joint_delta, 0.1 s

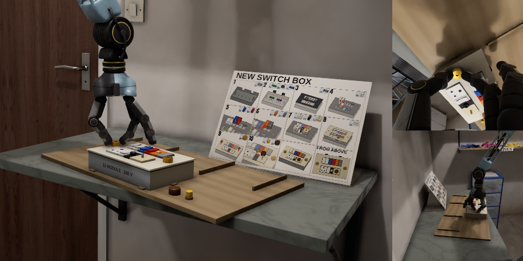R joints 15 36 -4 114 3 28 26, 637 -193 91, 2 -3 -100, 68 -73 4, 17, tips 0 -22 175, 30 96 176, 0 18 178, -30 94 176. Torso joints 529. Camera -355 -970 374, 86 46 -20, 48 -88 4

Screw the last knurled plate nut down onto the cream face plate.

R500499500500498500497485t500503499i500500500m500496499r500500500
